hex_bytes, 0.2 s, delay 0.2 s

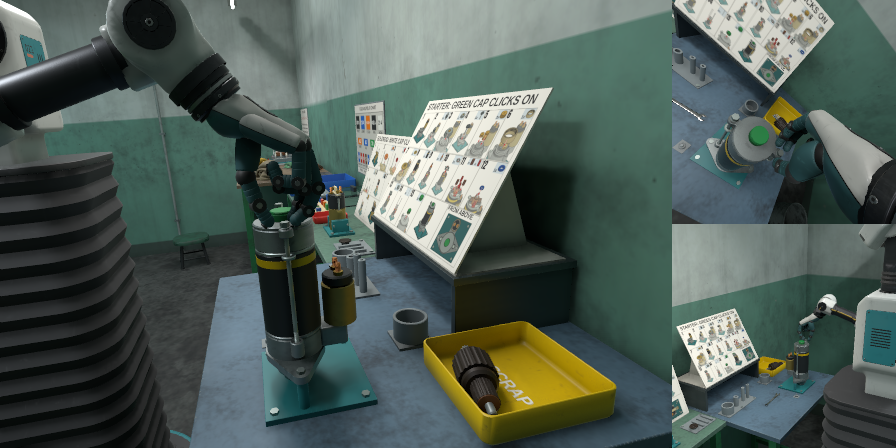R -72 108 468, -1 100 -1, 96 1 28, 16, tips 15 32 124, 24 62 125, 7 63 125, -10 41 65, -22 40 59. Base. Camera 361, -2 25 97, 100 7 0

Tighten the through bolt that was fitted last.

7F27FF7FF80F7F03D4D49800800800800800800800800800800800800800800800800800800
